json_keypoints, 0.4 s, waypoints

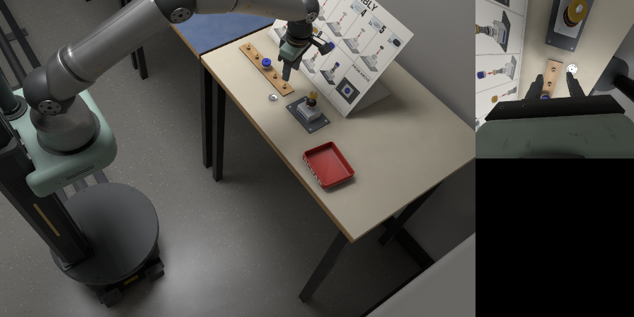R 671 -153 92, 0 0 -100, -93 -36 0, 46. Base. Camera 6 -800 1030, 33 43 -84, 84 -54 5
{"arm": {"points": [671.2, -152.8, 212.4, 702.3, -141.0, 92.4, 640.5, -165.1, 92.3]}, "base": [0.0, 0.0, 0.000]}

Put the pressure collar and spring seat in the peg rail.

{"arm": {"points": [671.6, -240.5, 215.6, 704.8, -238.6, 95.6, 638.5, -242.6, 95.6]}, "base": [-0.1, 0.3, 0.000]}
